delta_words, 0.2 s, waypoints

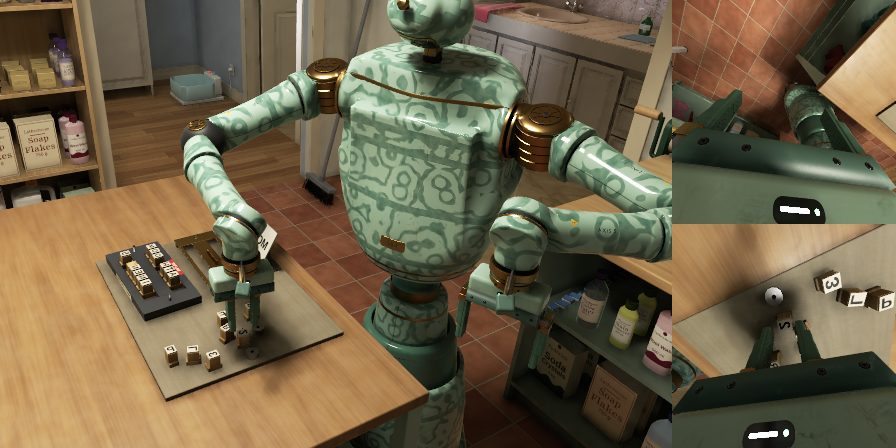R -144 732 916, 0 100 0, -92 0 -39, 32. L 281 617 741, 0 100 0, -83 0 56, 110. Base. Camera 799, 2 49 87, 100 -4 0

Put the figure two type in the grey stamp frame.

R left 1 down 16 L away 1 B500500501
